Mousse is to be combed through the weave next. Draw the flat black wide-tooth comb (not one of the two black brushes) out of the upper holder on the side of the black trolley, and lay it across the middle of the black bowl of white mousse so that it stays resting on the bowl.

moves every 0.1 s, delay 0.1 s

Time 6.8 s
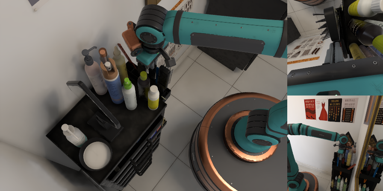C568 R503705362500600500437500422003

R502469499
R503460498
R503450498
R504442498
R504435498
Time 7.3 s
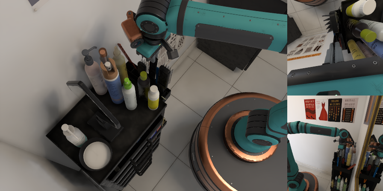C568 R504690362500600500437500422003

R504432498
R504430497
R504430497
R504431497
R504435498
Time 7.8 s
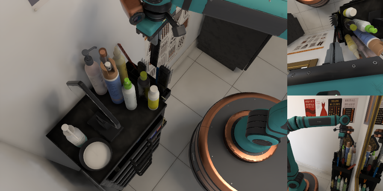C568 R505661361500600500437500422003

R503447498
R503460499
R502477499
hold
hold
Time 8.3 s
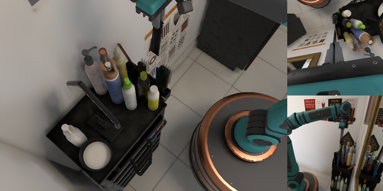C568 R506643360500600500437500422003

hold
hold
hold
R506498489497502501500
R511499477494504502500
R517501460490507503500
